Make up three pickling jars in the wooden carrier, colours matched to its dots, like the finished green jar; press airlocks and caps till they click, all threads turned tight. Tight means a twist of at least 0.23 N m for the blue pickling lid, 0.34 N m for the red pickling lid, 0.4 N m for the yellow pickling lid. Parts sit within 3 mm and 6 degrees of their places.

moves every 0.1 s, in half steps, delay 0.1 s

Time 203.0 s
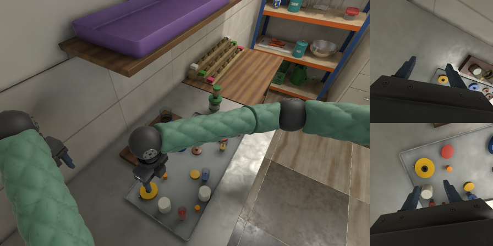C547 R477660328500600500554500584059e595619371 L410636320500600500537500593075e494605227

R536530437500500500503
R523526464
R513522484
R503512497
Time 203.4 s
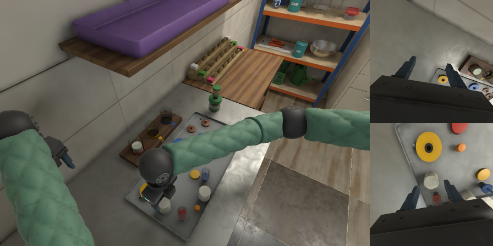C547 R483667317500600500554500584062e598626369 L410636320500600500537500593075e494605227

hold
hold
hold
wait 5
R503508499
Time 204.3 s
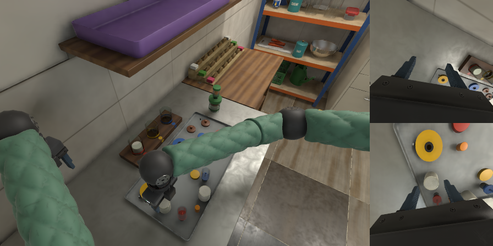C547 R483668317500600500554500584062e598627369 L410636320500600500537500593075e494605227

R503520499
R503526499
R503524499
R503514499
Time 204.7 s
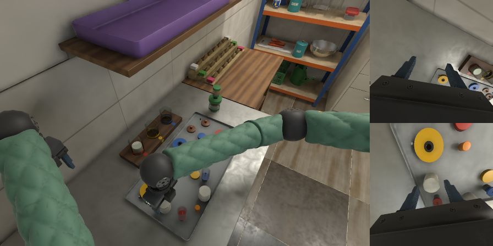C547 R483672317500600500554500584062e598629368 L410636320500600500537500593075e494605227

hold
hold
R502496501500500500479
hold
hold
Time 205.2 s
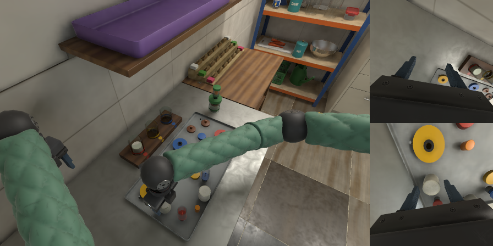C547 R483674317500600500554500584062e599630367 L410636320500600500537500593075e494605227

hold
hold
hold
R502486501500500500497
R501472507
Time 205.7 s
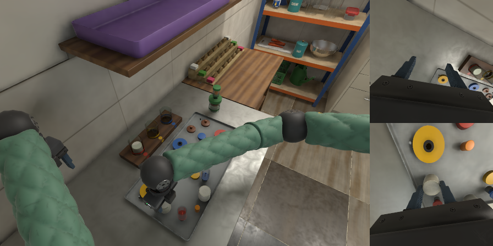C547 R483674317500600500554500584042e599630367 L410636320500600500537500593075e494605227

R497458529
R491452555e491466516
R484450578e491458522
R481450591
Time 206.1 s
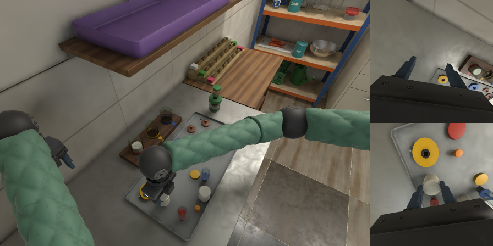C547 R481667323500600500554500584042e598625370 L410636320500600501537500593075e494605227

R481454596
R479456600
R481462596
R479462600
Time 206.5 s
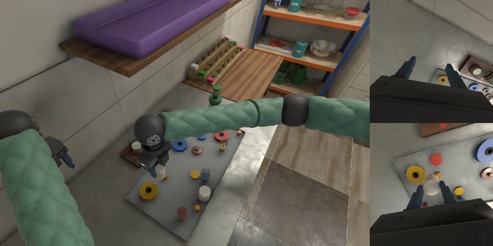C547 R477658343500600500554500584042e599617376 L410636321500600500537500593075e494605227

R479466601
R479468600
R479468601e473456498
R479470601e468454494
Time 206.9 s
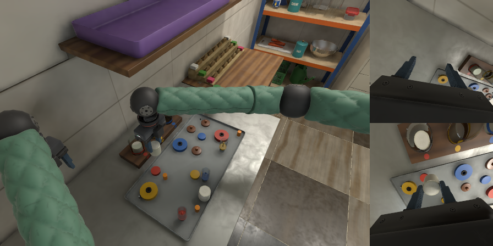C547 R471651365500600500553500584042e597610379 L410636321500600500537500593075e494606227

R479474601e462456487
R479478600
R481486589
R485496574
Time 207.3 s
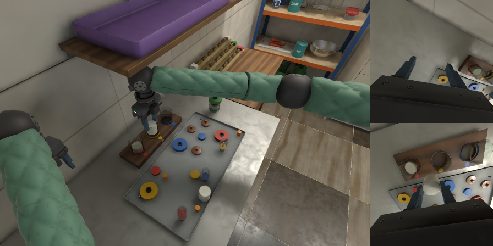C547 R466647387500600499554500584042e594600380 L410636321500600500537500593075e494606227

R491506544
R497510518
R500508504
hold
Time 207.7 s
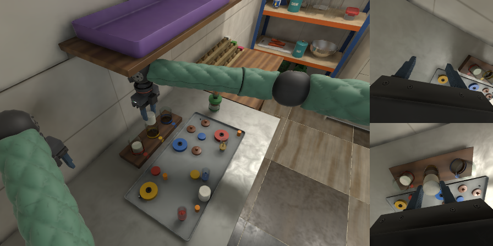C547 R464648398500600500554500584042e590597378 L410636321500600500537500593075e494606227

hold
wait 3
R501498496
hold
R501496496
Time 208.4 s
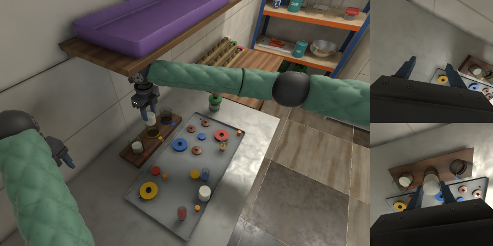C547 R463649399500600500554500584042e590598378 L410636321500600500537500593075e494606227

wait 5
R503506497
R504516495
R504532495
R503538499
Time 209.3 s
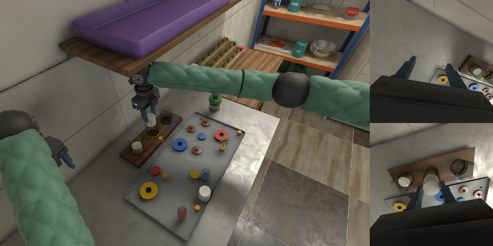C547 R464651398500600500554500584042e590599378 L410636321500600500537500593075e494606227

R503536499
R501524496500498500510
R503512497
hold
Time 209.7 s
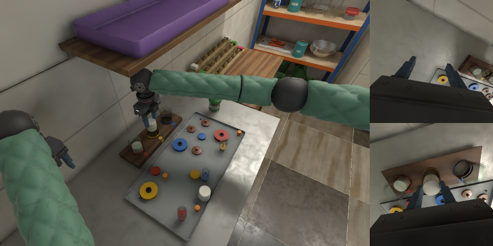C547 R464659398500600500553500585045e590602376 L410636321500600500537500593075e494606227

R503496499
hold
hold
hold
hold
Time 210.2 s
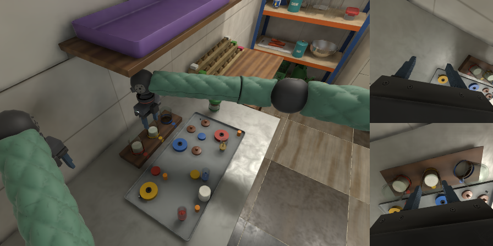C547 R464659398500600500553500585052e590602376 L410636321500600500537500593075e494606227

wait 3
R504484495
R508474490
R523466468e503496503
R541468445500500500503
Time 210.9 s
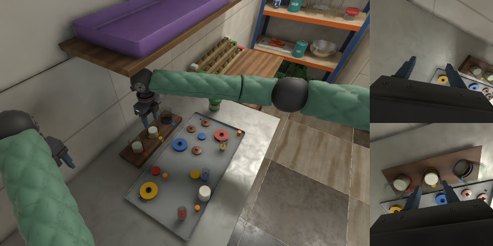C547 R464657398500600500553500585052e591602377 L410636321500600500537500593075e494606227

R559472427
R567480415497500501504
R572486406
R570490405e539530511
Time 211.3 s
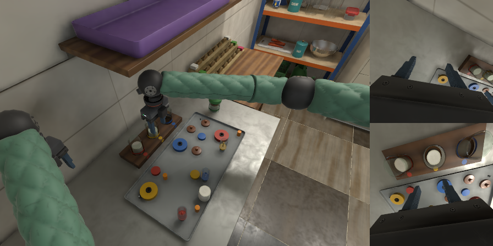C547 R475652384500600500553500585056e603607385 L410636321500600500537500593075e494606227

R573496404e536530508
R572500406501500498503e531530504
R570504405e528534500
R570508407e525534497
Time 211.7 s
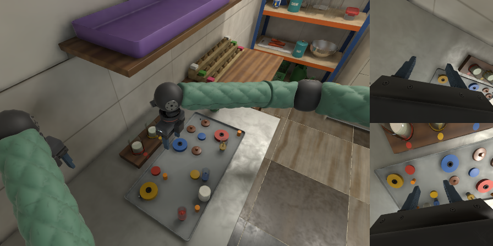C547 R490651364499600501553500585059e614613389 L410636321500600500537500593075e494605227

R570512405e524536494
R571516408e523536492
R568522411498500499500e522538489
R565532412498500499503e520542487
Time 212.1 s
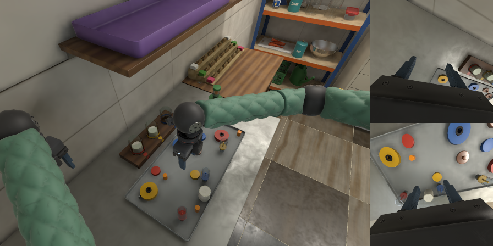C547 R505654345499600501553500585059e622620390 L410636321500600500537500593075e494605227

R559546422e517542485
R546552439
R527544465
R513534484
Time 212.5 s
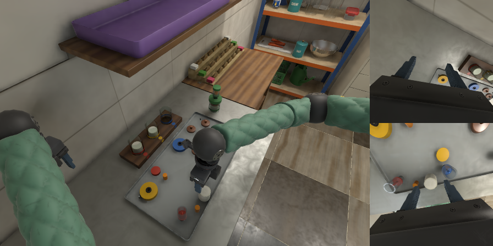C547 R517663329499600500553500585062e628628388 L410636321500600500537500593075e494605227

R504518495
hold
hold
hold
hold
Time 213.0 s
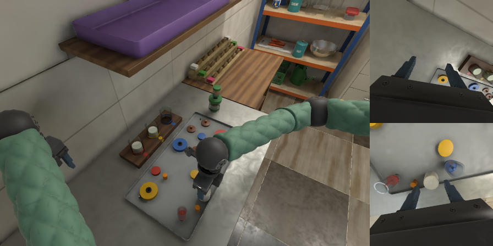C547 R519668327500600500553500585062e629631387 L410636321500600500537500593075e494605227

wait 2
R500510500
R498522499
R500528500
R501524498
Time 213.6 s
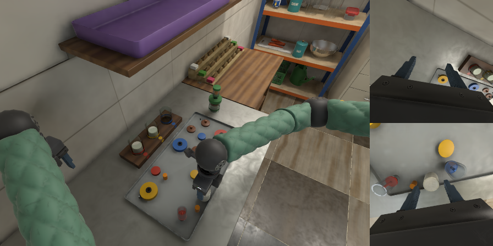C547 R519671328500600500553500585062e629632386 L410636321500600500537500593075e494605227

R501514498
hold
hold
R501496498500502500480
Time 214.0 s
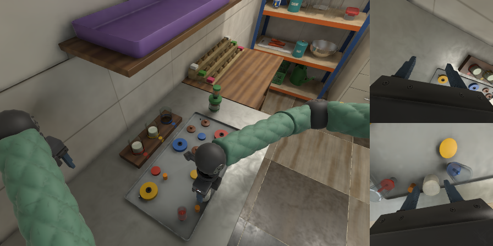C547 R519674328500600500553500585062e630633386 L410636321500600500537500593075e494605227

hold
hold
hold
R503498499500498500497
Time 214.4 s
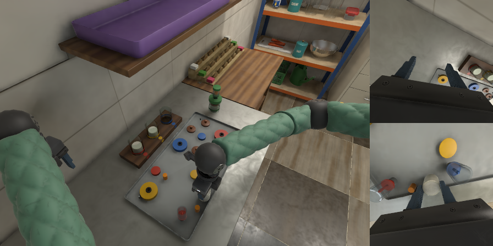C547 R518674328500600500554500584042e630633386 L410636321500600500537500593075e494605227

hold
R501498498500500500490
R501498498500502500490
hold
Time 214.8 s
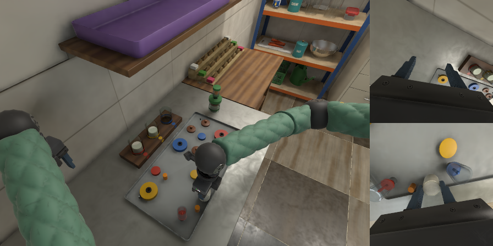C547 R519674328500600500553500585041e630633386 L410636321500600500537500593075e494605227

hold
R501484498500500500507
R501466498
R501438498
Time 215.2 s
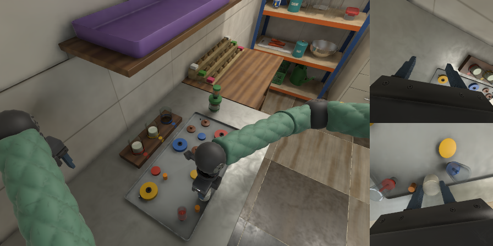C547 R518673328500600500554500584041e630633386 L410636321500600500537500593075e494605227

R501418503
R492412520e473438524
R480416544e473416535
R469430572e480430529
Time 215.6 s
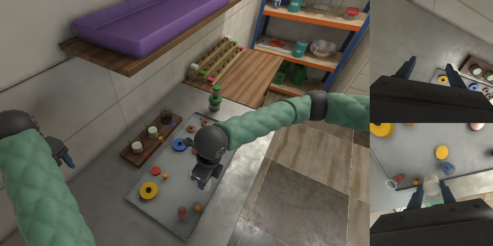C547 R517656331500600500554500584041e627625389 L410636321500600500537500593075e494605227

R462446588e484452517
R459462598
R456470603
R458478604
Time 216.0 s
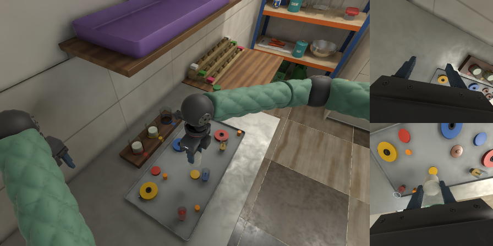C547 R508646350500600499554501584041e625613395 L410636321500600500537500593075e494605227

R457480601
R455486602
R455490601
R455494602e458470492
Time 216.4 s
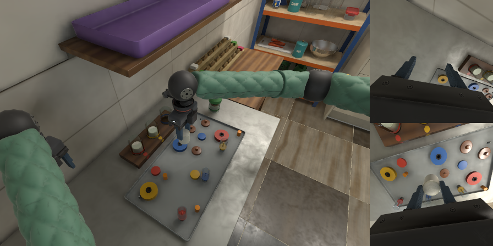C547 R498643373500600499554501584041e623607396 L410636321500600500537500593075e494605227

R455496601
R455498601
R455500601
R457504601
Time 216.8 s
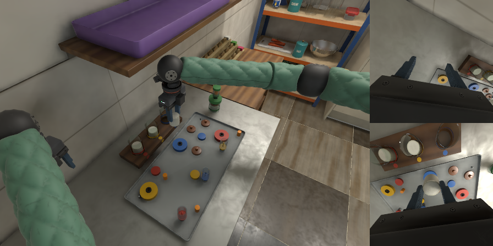C547 R488644395500600499554501584041e617601395 L410636321500600500537500593075e494605227

R456506599
R461510586
R469512572
R480512544
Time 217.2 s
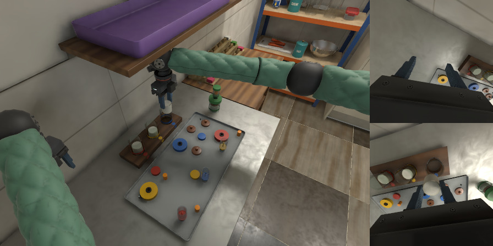C547 R479646416500600499554501584041e606596391 L410636321500600500537500593075e494606227

R491512518
R499508504
hold
hold
